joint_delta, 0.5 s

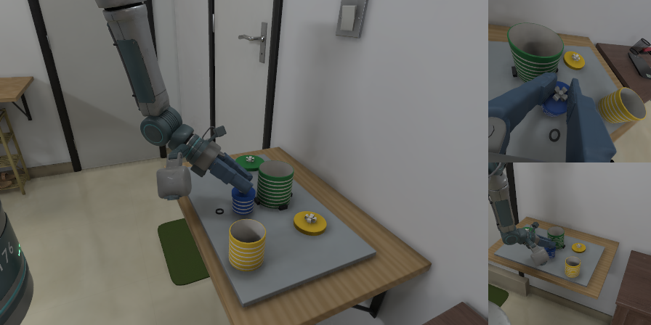R joints -20 54 114 -119 51 -20, 647 45 97, 70 -47 -54, -49 -86 11, 23. Torso joints 276. Camera 404 -504 477, 35 81 -46, 93 -37 4

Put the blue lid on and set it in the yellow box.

R584381605421477498490
